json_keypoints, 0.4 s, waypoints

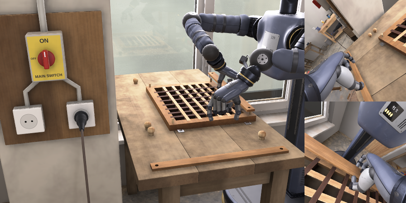R 296 -20 51, 0 -8 -100, -100 2 0, 18, tips 17 24 107, 17 68 108, 6 45 63, -10 42 56, -22 42 51. L 502 407 123, 0 1 -100, -100 10 0, 48, tips 15 -3 124, 15 -88 123, 7 -43 75, -10 -40 66, -21 -39 60. Base. Camera 932 1355 587, -18 -91 -37, -98 20 -2
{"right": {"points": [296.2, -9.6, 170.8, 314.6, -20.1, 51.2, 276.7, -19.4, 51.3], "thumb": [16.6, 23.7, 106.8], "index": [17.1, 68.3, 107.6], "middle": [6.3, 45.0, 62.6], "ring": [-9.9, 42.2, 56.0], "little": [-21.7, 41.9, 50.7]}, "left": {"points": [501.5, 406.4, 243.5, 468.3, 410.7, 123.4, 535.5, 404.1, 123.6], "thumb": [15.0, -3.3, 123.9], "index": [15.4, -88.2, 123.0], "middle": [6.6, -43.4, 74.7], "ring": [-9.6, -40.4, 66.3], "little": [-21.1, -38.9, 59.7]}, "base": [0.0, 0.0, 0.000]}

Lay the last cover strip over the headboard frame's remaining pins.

{"right": {"points": [295.2, -4.7, 166.8, 306.2, -20.0, 47.8, 283.3, -19.7, 47.8], "thumb": [16.4, 28.6, 104.7], "index": [18.2, 61.1, 105.0], "middle": [6.3, 45.1, 62.5], "ring": [-10.4, 41.8, 56.6], "little": [-21.3, 41.9, 50.6]}, "left": {"points": [506.3, 426.5, 211.6, 485.2, 439.7, 91.5, 528.3, 412.4, 91.8], "thumb": [15.4, -13.2, 110.4], "index": [16.4, -77.2, 108.0], "ring": [-9.6, -40.4, 66.4], "little": [-20.9, -38.8, 59.6]}}
